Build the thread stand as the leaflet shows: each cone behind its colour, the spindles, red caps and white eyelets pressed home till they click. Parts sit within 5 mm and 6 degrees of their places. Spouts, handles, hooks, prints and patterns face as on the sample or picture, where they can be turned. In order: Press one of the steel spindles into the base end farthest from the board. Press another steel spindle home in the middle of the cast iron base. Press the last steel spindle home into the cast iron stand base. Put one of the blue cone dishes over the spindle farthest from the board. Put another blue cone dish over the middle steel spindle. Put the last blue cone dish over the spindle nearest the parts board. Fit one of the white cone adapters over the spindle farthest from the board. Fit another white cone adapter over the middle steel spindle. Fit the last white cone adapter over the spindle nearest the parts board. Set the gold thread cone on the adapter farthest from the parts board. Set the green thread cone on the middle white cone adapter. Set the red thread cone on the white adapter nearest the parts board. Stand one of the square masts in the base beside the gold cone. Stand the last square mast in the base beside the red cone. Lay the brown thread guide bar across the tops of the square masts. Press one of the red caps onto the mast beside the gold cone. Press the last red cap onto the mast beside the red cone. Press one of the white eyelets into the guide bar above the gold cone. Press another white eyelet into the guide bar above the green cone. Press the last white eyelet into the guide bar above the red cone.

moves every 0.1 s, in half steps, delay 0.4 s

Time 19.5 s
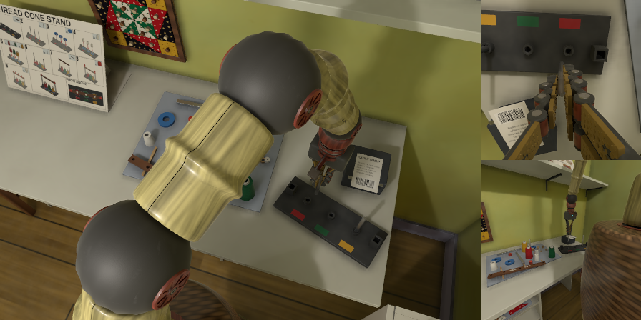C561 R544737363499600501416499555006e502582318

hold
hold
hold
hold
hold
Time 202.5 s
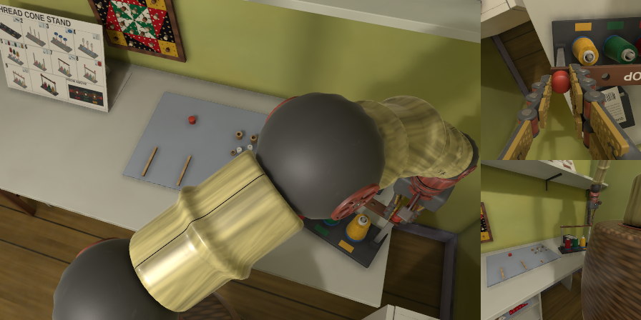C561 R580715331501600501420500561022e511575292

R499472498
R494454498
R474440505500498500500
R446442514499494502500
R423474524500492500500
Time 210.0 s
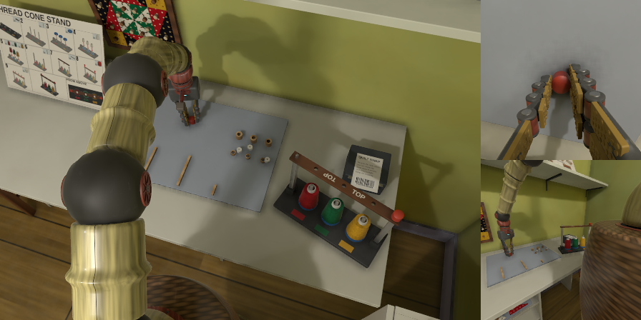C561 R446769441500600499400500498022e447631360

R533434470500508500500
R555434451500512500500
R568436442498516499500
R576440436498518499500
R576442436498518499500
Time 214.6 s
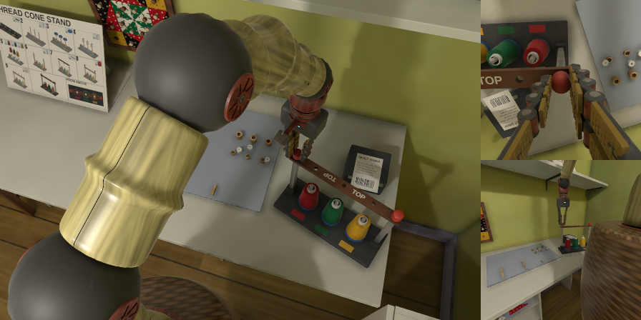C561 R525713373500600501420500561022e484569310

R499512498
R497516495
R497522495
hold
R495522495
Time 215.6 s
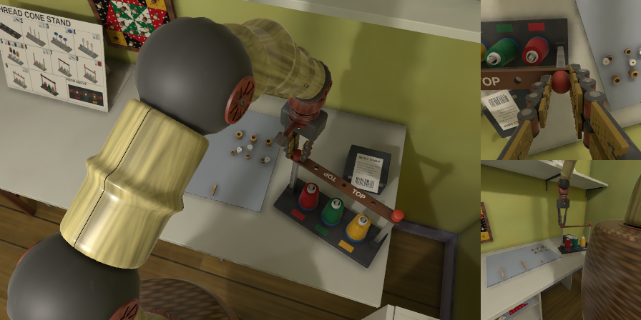C561 R526715374501600502420500561022e485571311

hold
hold
R495496495499500502513
R497498495
R499500498
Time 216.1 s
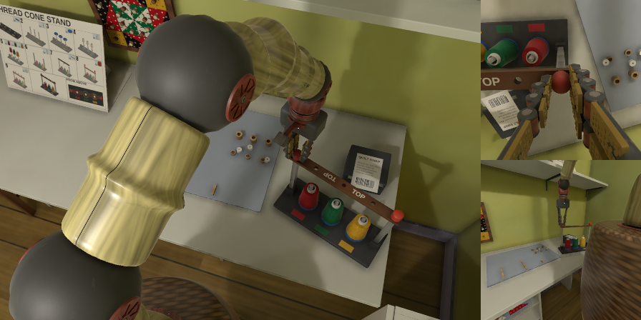C561 R526715374501600501420500560022e485570311

hold
hold
hold
R499494498
R499488498
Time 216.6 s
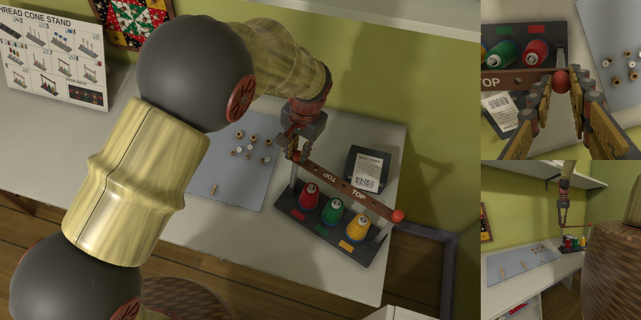C561 R525715373500600501420499560022e485570311

R497474497
R495458495
R485442487501498498500
R469442479
R446482470500494500500
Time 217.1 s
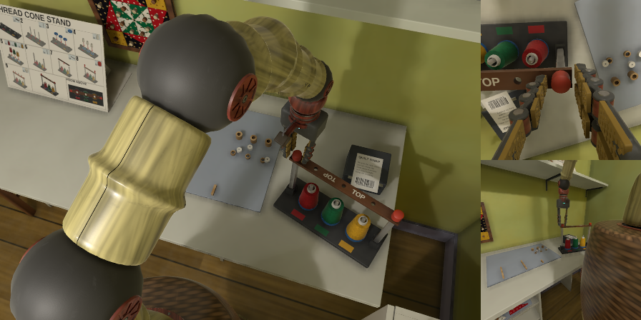C561 R525714373500600501420499561035e485570311

R432532470499492502500
R430564491498490501500
R442570523498488499500
R460566553500488500500
R479554575502490501500
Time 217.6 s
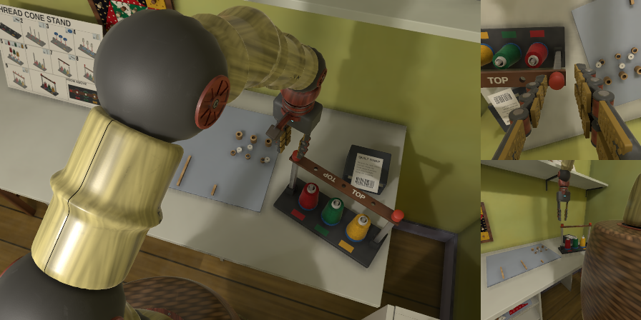C561 R519704370501600502419500559035e478562303

R495544584502490501500
R503542584502492501500
R507554577502492501500
R507570564502492501500
R505584547502492501500
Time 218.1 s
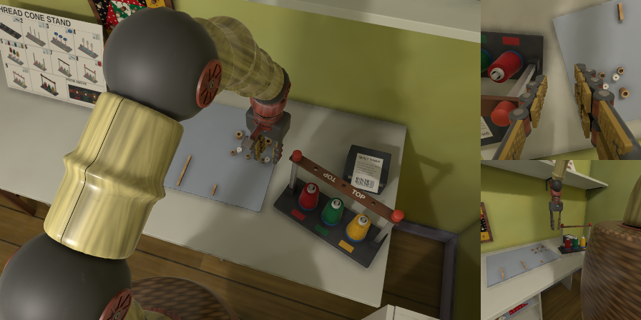C561 R506721378501600500414500550035e477572316

R503590532502492499500
R500590515502492499500
R499582504502492499500
R501564498502494501500
R501542498
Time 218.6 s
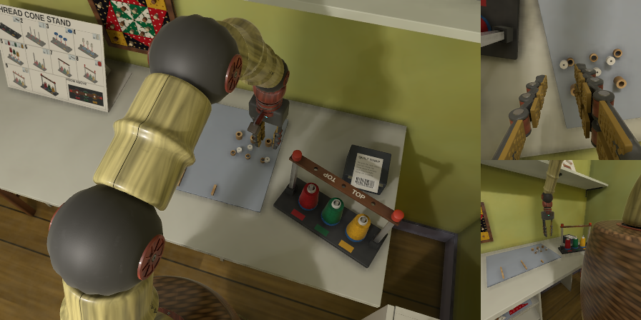C561 R508737396500600499410500544035e481590334

R501518498
R499504498
hold
hold
R501500498501498498492
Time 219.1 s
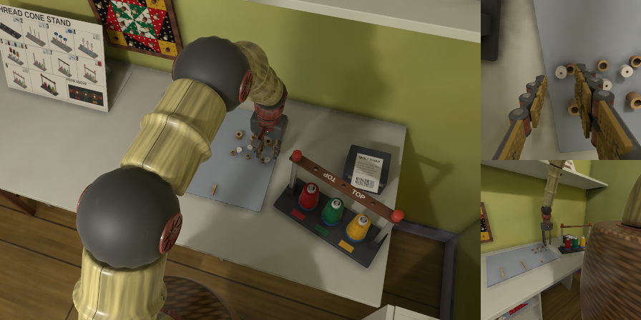C561 R508758400500600499408500538035e484606341

R501506498
R499510498500500500500
R497508497
R499508498
R499508498
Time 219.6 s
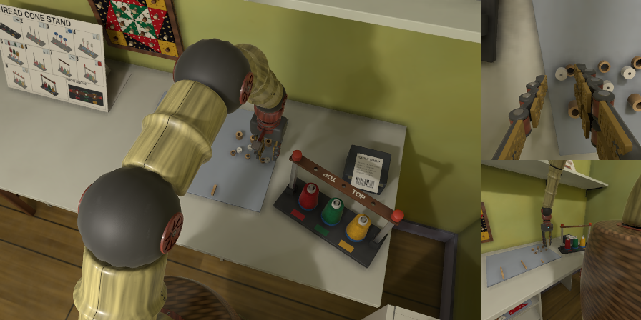C561 R508761400500600500407500538035e484607341

R499510498
R498510499
R498512499
R498514499
R499508498
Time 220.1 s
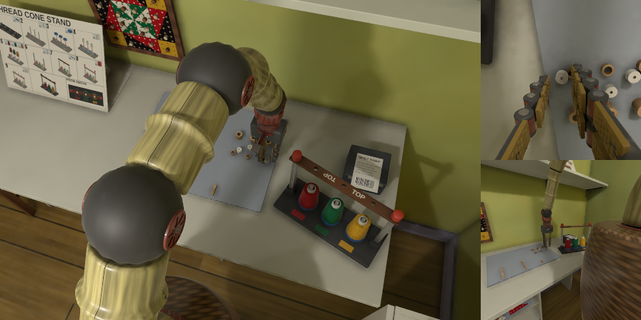C561 R508764400500600500407500538027e485609342

hold
hold
hold
R497496497500500500473
hold
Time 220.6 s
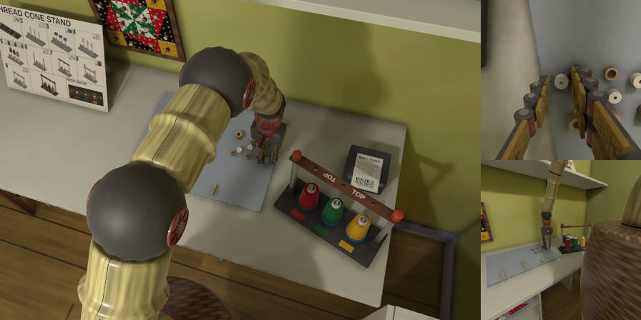C561 R508768400500600500407500538027e485612344

R499496498
hold
hold
hold
hold
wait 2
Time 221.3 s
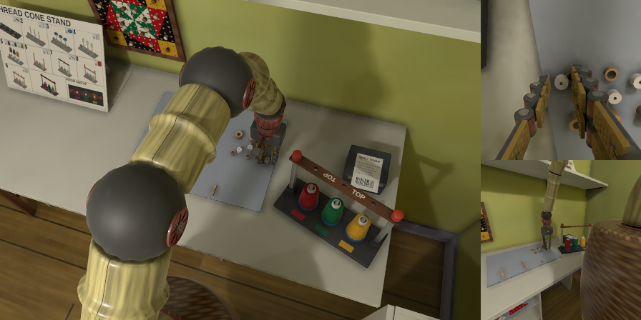C561 R508768400500600500407500538027e485612344

hold
R499494498
R499478498
R499456498
R499426498e491460481
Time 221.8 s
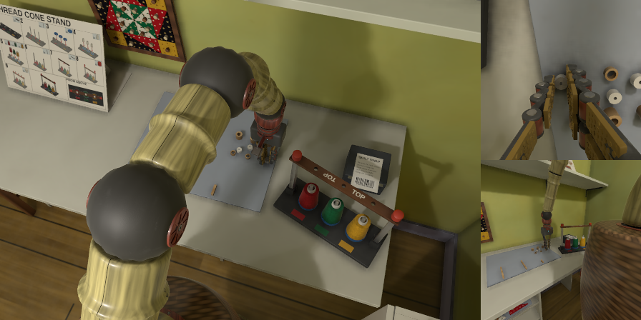C561 R508768400500600500407500538014e485612344

R501406496
R507394491
R515388490
R529394485499504502500
R546400478
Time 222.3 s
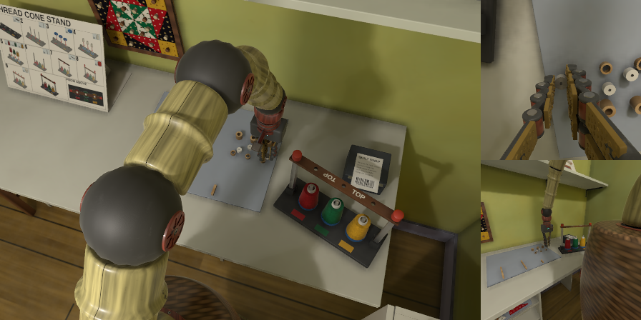C561 R508760400500600501407500538014e484606341

R563416468498506499500
R578432460498508499500
R586450452498508499500
R590458447498508499500
R586464437498508499500
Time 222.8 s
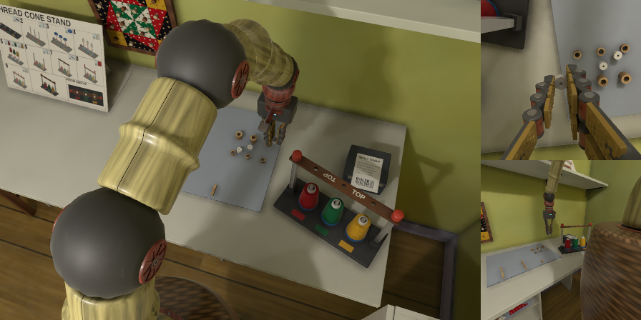C561 R515733397500600501408499539014e484587330

R580462431501508498500
R573464425501508498500
R569462420499510498500
R564464414498510499500
R560464413498508499500
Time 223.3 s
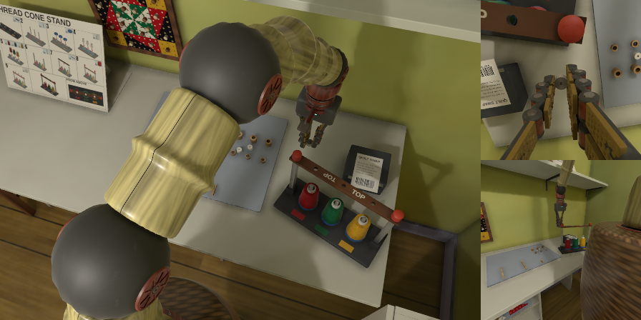C561 R537720384499600500411499546014e493580319

R555466408498508499500
R551468407498508499500
R547474407498508499500
R541484414498508499500
R527506441498508499500
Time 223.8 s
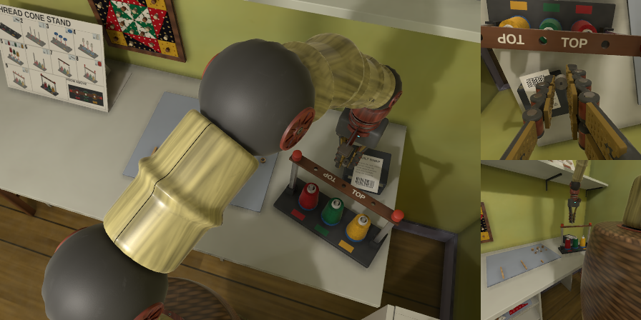C561 R556711363500600501415499553014e499574305

R513522468499506498500
R503520488
hold
R496496499500500500500
hold
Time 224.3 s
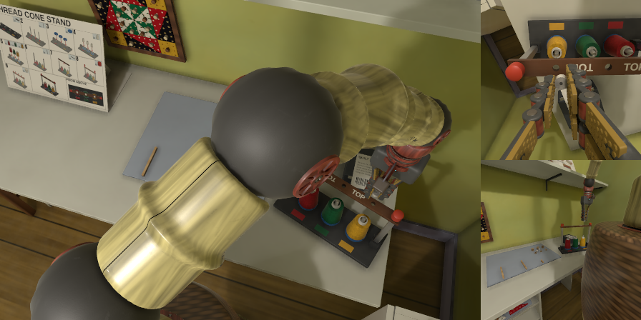C561 R568707341499600501420499559014e503570294

R499498496
R497506495
R495514496
R494516498
R496512499501500498500
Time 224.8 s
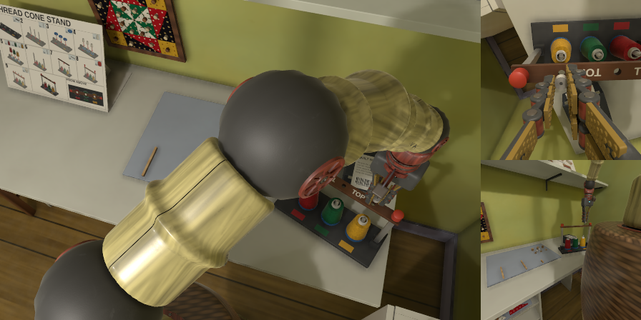C561 R569710340500600500420500560014e504571294

R498508499
R499506498
R499502498
hold
hold
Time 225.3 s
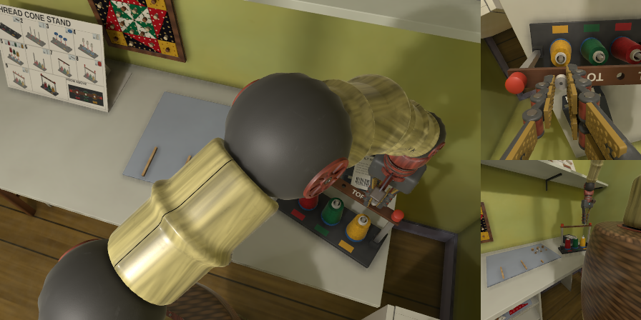C561 R568713340500600500420500560014e505572295

R497502497
R497508497
R499512498
R497516497
R497522497
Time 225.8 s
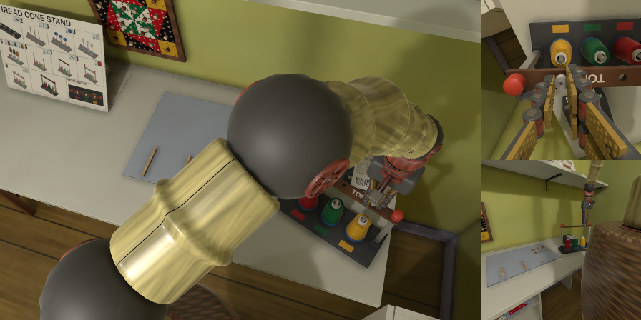C561 R568715340501600500420501560014e505573296

R497524497
R495526495
hold
hold
R493508494
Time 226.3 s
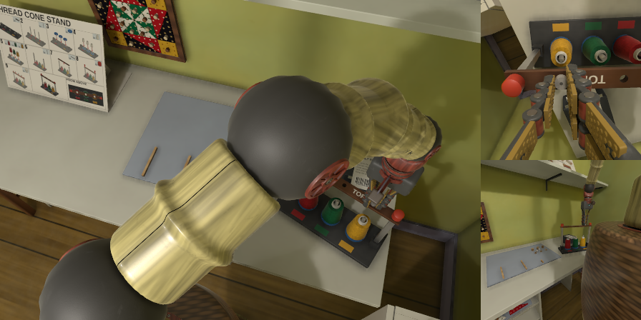C561 R569716341501600501420501560014e506574296

R493494494
R495490495
hold
hold
hold
R497496497500500500514
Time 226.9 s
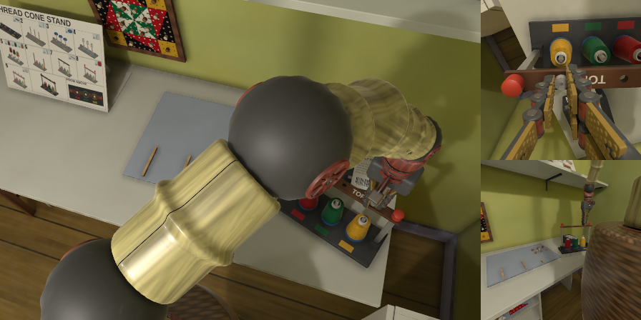C561 R568716340501600500420501560014e506574296

R499500498
hold
hold
hold
hold
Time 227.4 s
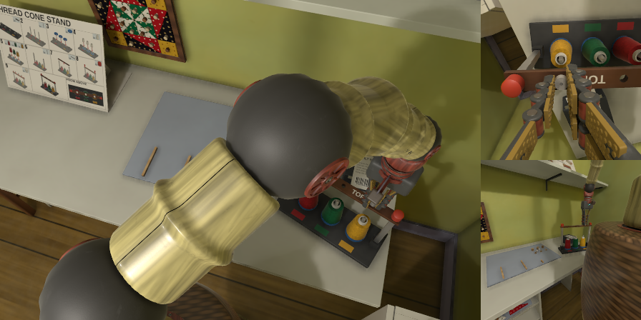C561 R568715340501600500420501560014e505573296

hold
R499490498
R497472497
R492454498500498500500
R473448494500486500500
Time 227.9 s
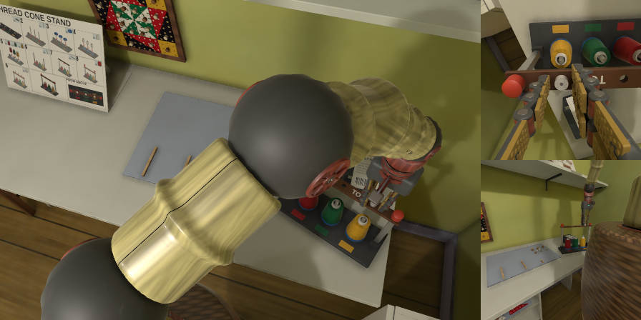C561 R568716340501600500420501560028e505573296

R452454493500474500500
R438482491500466500500
R434508492500464500500
R432524491499462502500
R431526493499462502500
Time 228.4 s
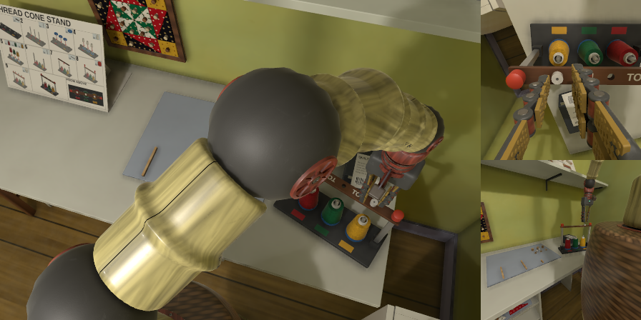C561 R565707340501600500416501555028e501569293

R432524491500462500500
R430524491500462500500
R432522491502462501500
R433524494499462502500
R437524497499462502500
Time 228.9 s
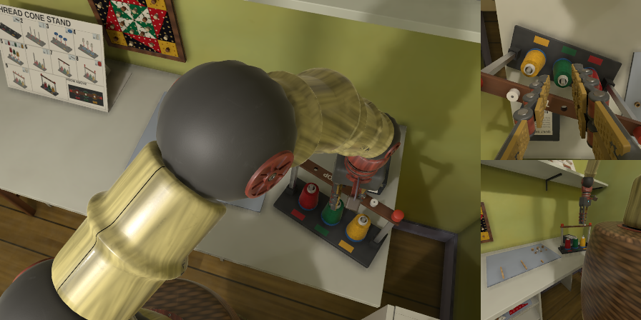C561 R547711338501600500403501523028e493565292

R437524501500462500500
R443522504502462501500
R446522508502462501500
R447524512500462500500
R449522517500462500500
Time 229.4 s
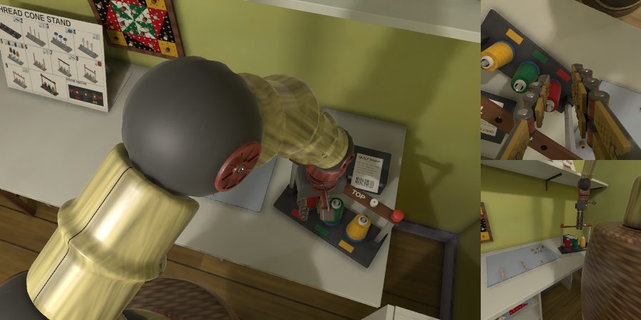C561 R530718337501600500401501488028e486564293

R455522520499462502500
R458522523499462502500
R461522528502462501500
R462520531502462501500
R465520536500462500500
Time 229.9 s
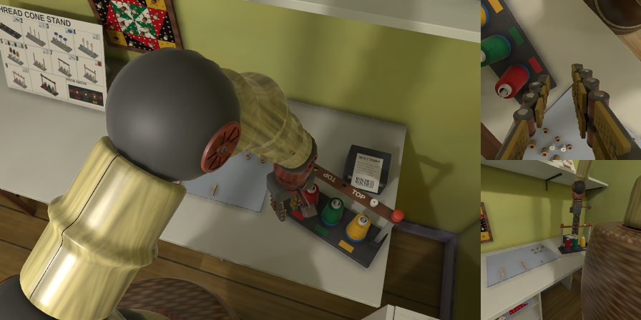C561 R516725341501600501411501454028e482566297

R470520541500462500500
R473522544502462501500
R474520547502462501500
R478518550502464501500
R480518555502462501500
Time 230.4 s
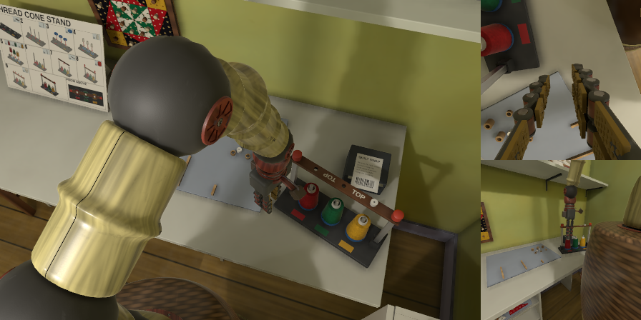C561 R507731349500600500431500428028e480570305

R483520560502462501500
R486520563502462501500
R488518565500462500500
R490518566500462500500
R490518566502462499500
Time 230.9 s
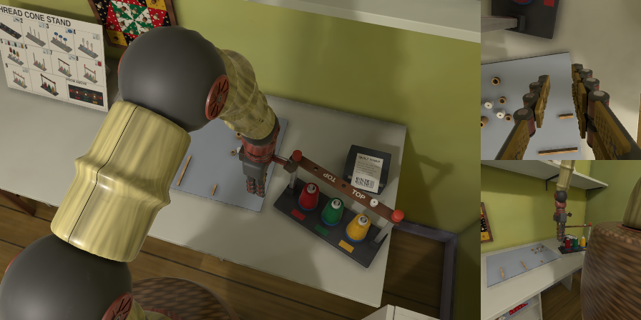C561 R501737362500600500460500408028e478577315

R490520564502462501500
R488518565502462501500
R489518568502462501500
R490518566502462499500
R490518566502462499500
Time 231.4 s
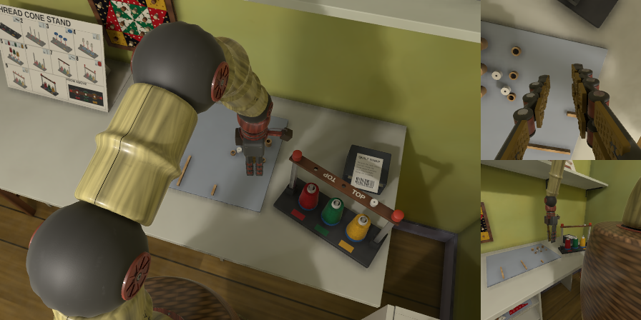C561 R498744382500600499499499400028e477586327

R488520563502462501500
R489522559502464501500
R493528548502464501500
R494532536502466499500
R495530519502474499500
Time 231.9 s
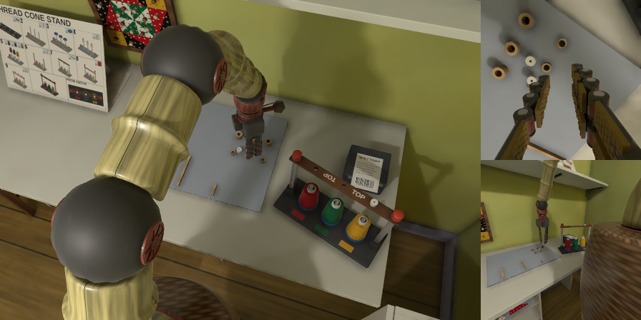C561 R496750401500600499534499406028e476597338

R496522507502482501500
R498510501502490501500
hold
hold
hold
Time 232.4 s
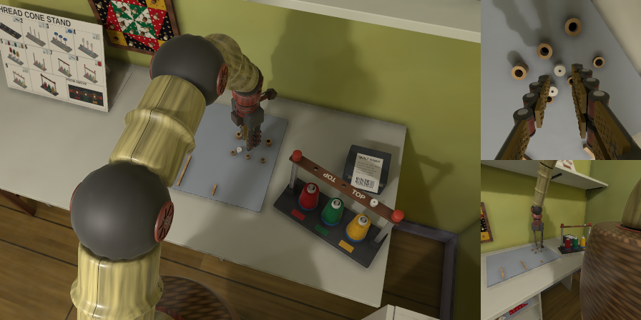C561 R494759411500600499560500420028e475608346

R501516498
R502534501499500498500
R502538499
R500526500
hold
